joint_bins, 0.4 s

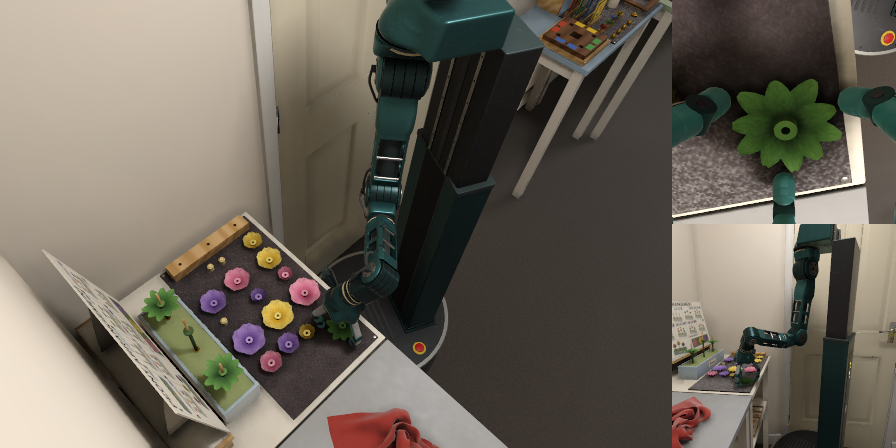R joints -65 1 103 -40 -98 -103, 273 253 20, 0 0 -100, -94 33 0, 85, tips 0 -51 153, 45 26 153, -44 25 153. Torso joints 732. Base. Camera 535 765 1249, -23 -53 -81, -94 34 5

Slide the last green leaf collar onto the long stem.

128 128 126 128 130 130 138 128 131 128 126 127 128 131 126 128 128 128 128 128
